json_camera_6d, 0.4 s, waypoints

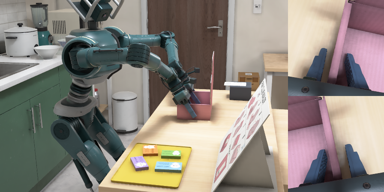R 228 82 1831, 54 84 3, -22 17 -96, 34. L 273 22 2046, 58 79 21, -17 37 -91, 33. Base. Camera 609, -2 -96 -27
{"right": {"position": [0.228, 0.082, 1.831], "rotation": [0.813, -0.513, -0.274, -0.217, 0.170, -0.961], "gripper": 0.034}, "left": {"position": [0.273, 0.022, 2.046], "rotation": [0.797, -0.495, -0.346, -0.167, 0.371, -0.913], "gripper": 0.033}, "base": [0.000, 0.000, 0.000]}

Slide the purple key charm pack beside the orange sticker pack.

{"right": {"position": [0.197, 0.010, 1.811], "rotation": [0.926, -0.251, -0.282, -0.216, 0.258, -0.942], "gripper": 0.061}, "left": {"position": [0.264, -0.002, 2.043], "rotation": [0.844, -0.429, -0.321, -0.178, 0.342, -0.923], "gripper": 0.033}, "base": [0.000, 0.000, 0.000]}
